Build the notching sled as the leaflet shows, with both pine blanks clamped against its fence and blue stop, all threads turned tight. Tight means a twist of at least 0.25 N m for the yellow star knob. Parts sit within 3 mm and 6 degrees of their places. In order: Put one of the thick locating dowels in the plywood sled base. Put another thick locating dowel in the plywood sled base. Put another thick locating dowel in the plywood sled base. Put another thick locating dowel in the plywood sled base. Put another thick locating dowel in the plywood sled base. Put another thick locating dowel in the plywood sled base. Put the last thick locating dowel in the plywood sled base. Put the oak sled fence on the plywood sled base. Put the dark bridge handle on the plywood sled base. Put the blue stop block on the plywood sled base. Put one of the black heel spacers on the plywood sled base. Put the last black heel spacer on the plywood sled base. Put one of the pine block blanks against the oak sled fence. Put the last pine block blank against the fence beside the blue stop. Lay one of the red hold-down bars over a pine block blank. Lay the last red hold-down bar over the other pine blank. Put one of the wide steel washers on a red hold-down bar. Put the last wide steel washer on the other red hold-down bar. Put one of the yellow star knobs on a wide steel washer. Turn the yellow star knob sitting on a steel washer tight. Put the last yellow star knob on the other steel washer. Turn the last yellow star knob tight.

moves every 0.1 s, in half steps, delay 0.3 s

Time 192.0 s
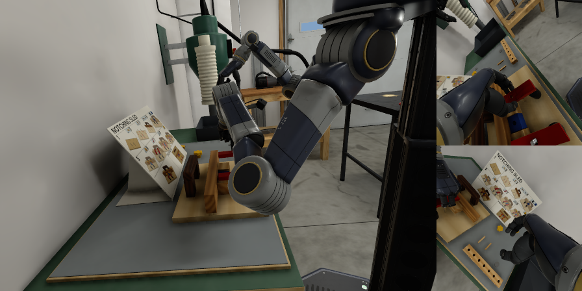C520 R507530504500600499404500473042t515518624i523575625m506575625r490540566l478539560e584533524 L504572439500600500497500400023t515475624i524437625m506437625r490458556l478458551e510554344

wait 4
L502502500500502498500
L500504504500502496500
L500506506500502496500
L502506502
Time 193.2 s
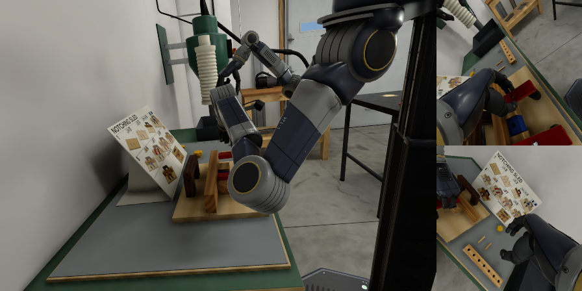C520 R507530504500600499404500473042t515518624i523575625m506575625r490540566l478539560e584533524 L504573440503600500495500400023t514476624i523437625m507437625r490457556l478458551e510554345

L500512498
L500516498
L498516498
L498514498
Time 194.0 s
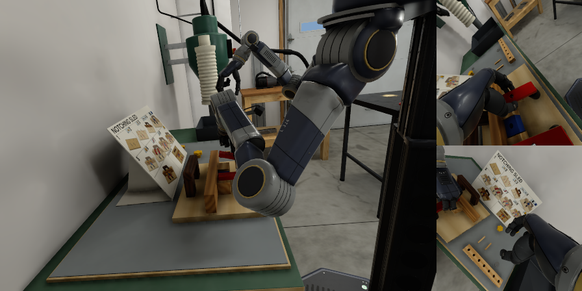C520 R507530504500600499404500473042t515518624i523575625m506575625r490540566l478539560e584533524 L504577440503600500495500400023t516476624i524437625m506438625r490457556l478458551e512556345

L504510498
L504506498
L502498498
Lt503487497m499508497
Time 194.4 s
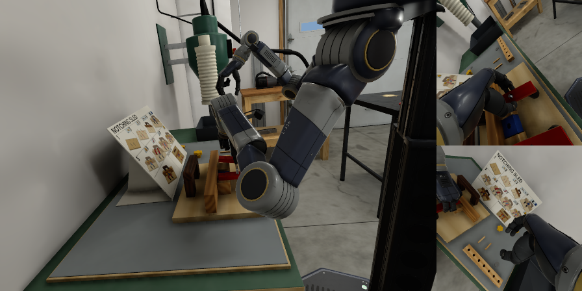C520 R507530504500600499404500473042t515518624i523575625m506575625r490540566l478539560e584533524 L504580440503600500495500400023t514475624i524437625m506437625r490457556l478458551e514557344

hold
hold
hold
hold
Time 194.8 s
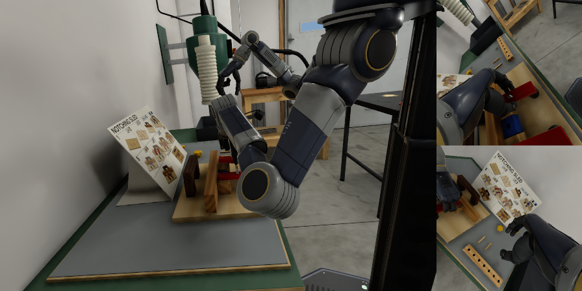C520 R507530504500600499404500473042t515518624i523575625m506575625r490540566l478539560e584533524 L504580440503600500495500400023t514475624i524437625m506437625r490457556l478458551e514558344

hold
L504498498
hold
L506502498
L506506498
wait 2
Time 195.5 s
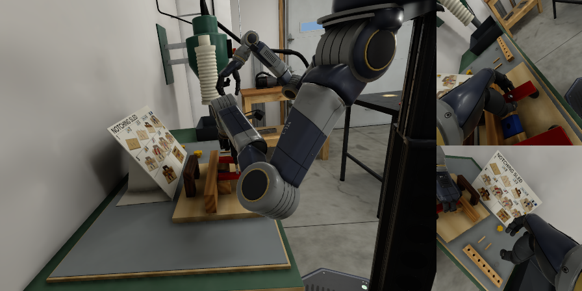C520 R507530504500600499404500473042t515518624i523575625m506575625r490540566l478539560e584533524 L504580440503600500495500400023t515475624i524437625m506437625r490457556l478458551e514558344

L504500500t502488497m500507497
Lt501495499i499502499m500503499
Lt500501500i500499500m500499500
L504500498t500501500i500498500m500498500
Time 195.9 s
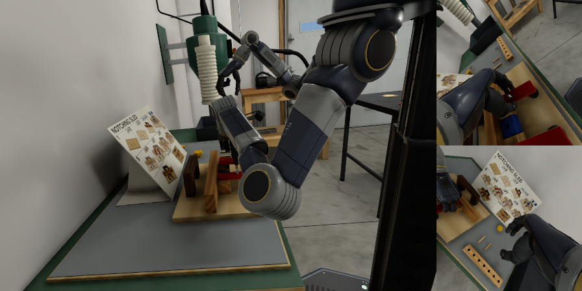C520 R507530504500600499404500473042t515518624i523575625m506575625r490540566l478539560e584533524 L504581440503600500495500400023t514475624i524437625m506437625r490457556l478458551e515558344

Lt500502500i500497500m500497500
Lt500503500i500496500m500496500
Lt501506500i500492500m500492500r500501502l500501502
Lt501503500r500500504l500501503
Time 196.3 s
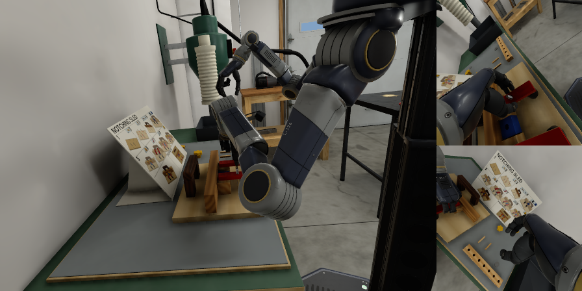C520 R507530504500600499404500473042t515518624i523575625m506575625r490540566l478539560e584533524 L505581440503600500495500400027t514477624i524435625m506435625r490457556l478458551e515558344

Lt501500500r500501504
Lr500503504l501501505
Lr500503504
L502494498r500501505l501501504
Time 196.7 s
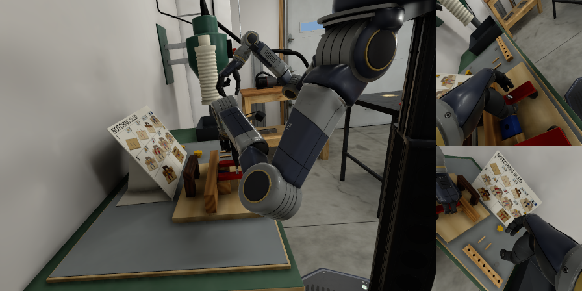C520 R507530504500600499404500473042t515518624i523575625m506575625r490540566l478539560e584533524 L505581440503600500495500400039t515482624i524428625m506428625r490458559l478459554e515558344

L502488498l500500502
L500478498500498502500r500500502
L500466498r500500501l500500501
L496450494500490500500
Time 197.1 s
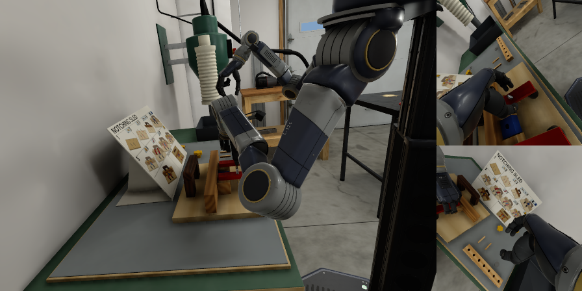C520 R507530504500600499404500473042t515518624i523575625m506575625r490540566l478539560e584533524 L505580440503600500495500400038t515480624i524427625m506427625r490460565l479461558e515558344

L492438488500480500500
L484428482500468502500
L478422478500458502500
L478428478500456502500e466466506
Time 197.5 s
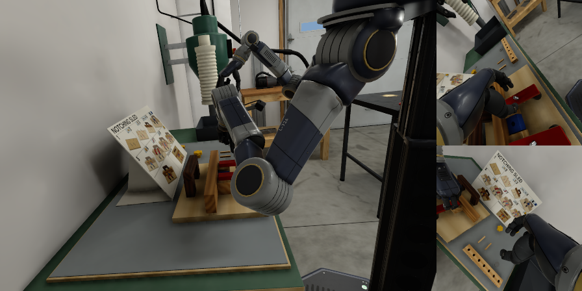C520 R507530504500600499404500473042t515518624i523575625m506575625r490540566l478539560e584533524 L504571439502600500501500400038t515480624i524427625m506427625r490460566l479461560e511555345

L482438480500460502500m501500500
L486454484498470502500
L492470490498482502500
L496484494500490500500
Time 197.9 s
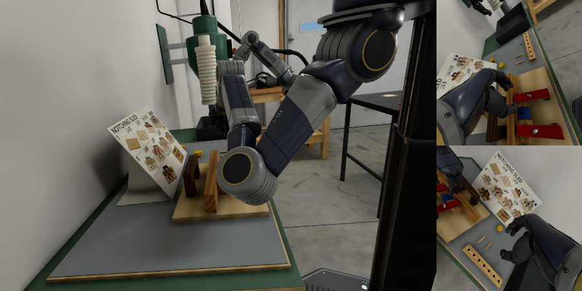C520 R507530504500600499404500473042t515518624i523575625m506575625r490540566l478539560e584533524 L499555435500600500531500405038t515480624i524427625m506427625r490460566l479461560e505550346

L500494496500496500500
hold
hold
hold
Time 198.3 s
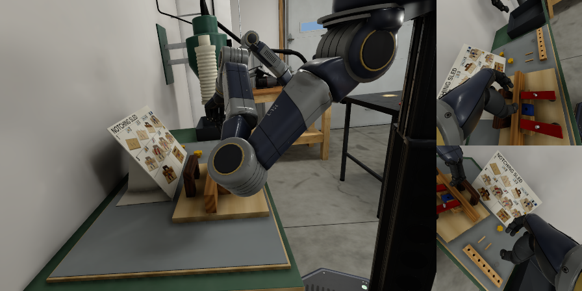C520 R507530504500600499404500473042t515518624i523575625m506575625r490540566l478539560e584533524 L497550433500600500544500410038t515480624i524427625m507427625r490460566l479461560e501546348

hold
B499498504
B497495513
B494490524
B490485535
B488481545
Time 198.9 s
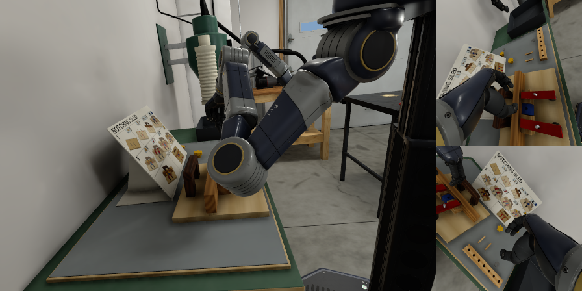C520 R506530504500600499404500472042t515518624i523575625m506575625r490540566l478539560e583533525 L497550432500600500544500410038t515480624i524427625m507427625r490460566l479461560e503545347

B486477554
L502500500 B484473562
B483471568
B482469572
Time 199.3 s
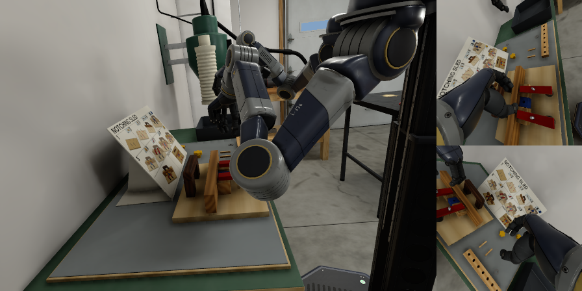C520 R503530498500600499407500463042t515518624i523575625m506575625r490540566l478539560e577533526 L500550426500600500553500415038t515480624i524427625m507427625r490460566l479461560e514545342

B482468575
B482467576
B481468575
B482469573
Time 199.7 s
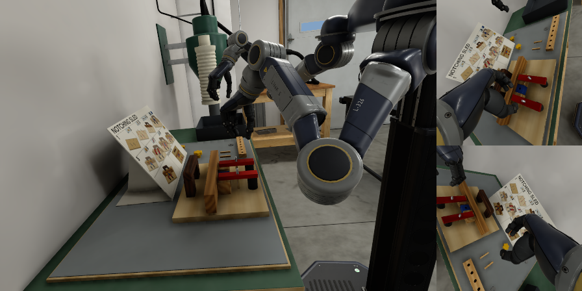C520 R497530485501600500417500444042t515518624i523575625m506575625r490540566l478539560e564533528 L509550414500600500569500428038t515480624i524427625m507427625r490460566l479461560e540545335

B483471568
B484474562
B486477555
B489481546
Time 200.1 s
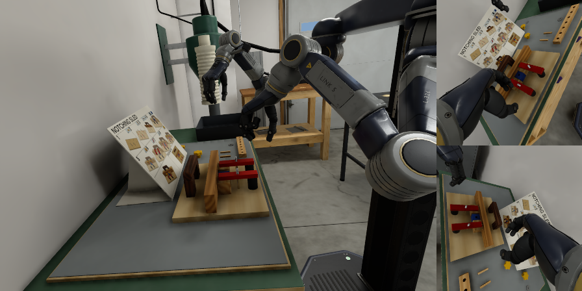C520 R493530470501600500432500426042t515518624i523575625m506575625r490540566l478539560e548533527 L522550404500600500584500446038t515480624i524427625m507427625r490460566l479461560e570546333

B491485535
B493489525
B496494514
hold
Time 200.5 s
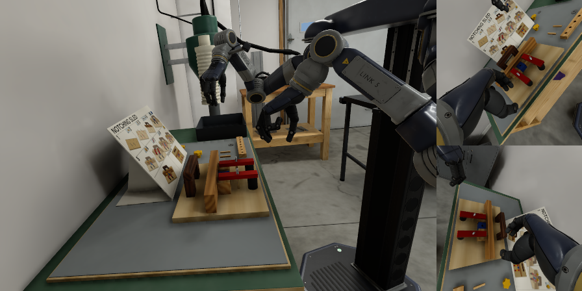C520 R493530458501600500446500416042t515518624i523575625m506575625r490540566l478539560e538533523 L533550398500600499592500461038t515480624i524427625m507427625r490460566l479461560e593546336

hold
hold
hold
hold
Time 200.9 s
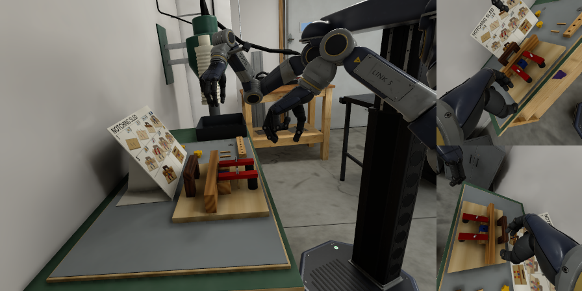C520 R494530455501600500450500413042t515518624i523575625m506575625r490540566l478539560e535533522 L536550397500600499594500466038t515480624i524427625m507427625r490460566l479461560e599546338

hold
Rt500498501i500504501m500497499
Rt500489502i498514502m499483489
Rt500478501i495520501m499472472
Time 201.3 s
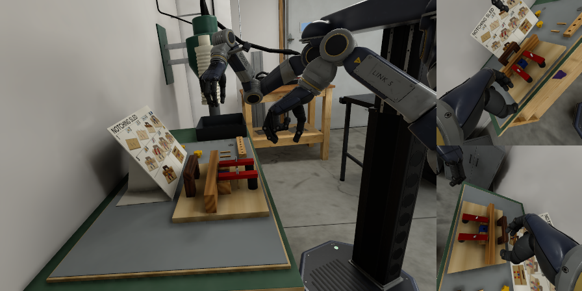C520 R494530454501600500450500413042t515518624i523575625m506575625r490540566l478539560e535533522 L536550396500600499594500466038t515480624i524427625m507427625r490460566l479461560e599545338

Rt501474498i493525498m500476461
Rt501481497i494517497m501486466
Ri498510497m501496478
Ri499503499
